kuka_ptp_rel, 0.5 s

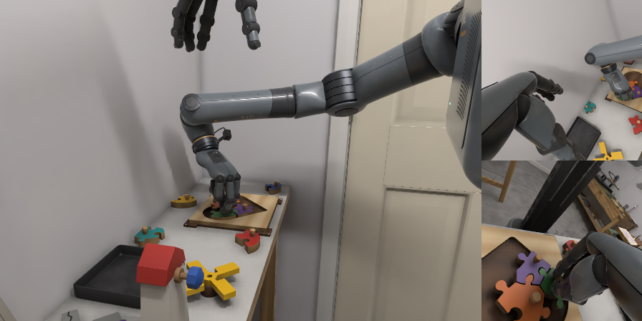R joints 52 36 -48 62 96 -105 -120, 549 -203 41, -2 5 -100, -87 49 4, 5, tips 17 34 124, 24 55 125, 6 55 126, -13 42 57. L joints 103 63 -66 114 -94 81 -118, 450 -2 403, 0 0 -100, -96 26 0, 96, tips 17 13 122, 29 -106 123, 6 -107 125, -18 -107 121. Torso joints 681. Base. Camera 181 509 376, 41 -87 -27, -91 -42 1

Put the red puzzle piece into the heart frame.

R: PTP_REL {A1 -0.17, A2 2.63, A3 0.53, A4 5.37, A5 1.96, A6 -0.88, A7 3.38}
R: GRIP(29.9)
R: SET_thumb({thumb_x -0.1, thumb_y -10.6, thumb_z 0.2})
R: SET_index({index_x 1.3, index_y 13.2, index_z 0.0})
R: SET_middle({middle_x 0.0, middle_y 14.7, middle_z -0.5})
R: SET_ring({ring_x 0.1, ring_y -1.6, ring_z 5.7})
L: PTP_REL {A1 0.04, A2 0.08, A3 0.05, A4 0.14, A5 0.04, A6 0.04, A7 0.08}
